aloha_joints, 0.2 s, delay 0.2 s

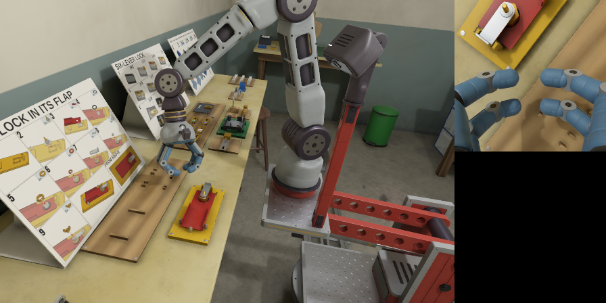R joints -25 13 119 23 55 -29, 663 251 50, -21 25 -94, 77 63 0, 20, tips 18 -18 131, 18 18 130, -18 18 130, -18 -18 131. Torso joints 245. Base. Camera 440 942 539, 12 -86 -49, -98 -19 8
[-0.441, 0.225, 2.084, 0.402, 0.957, -0.498, 0.16, 0.018, -0.018, 0.131, 0.018, 0.018, 0.130, -0.018, 0.018, 0.130, -0.018, -0.018, 0.131, 0.245, 0.000, 0.000, 0.000]

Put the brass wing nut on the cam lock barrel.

[-0.321, 0.388, 1.856, 0.216, 1.188, -1.054, 0.16, 0.018, -0.018, 0.131, 0.018, 0.018, 0.130, -0.018, 0.019, 0.130, -0.018, -0.019, 0.130, 0.245, 0.000, 0.000, 0.000]
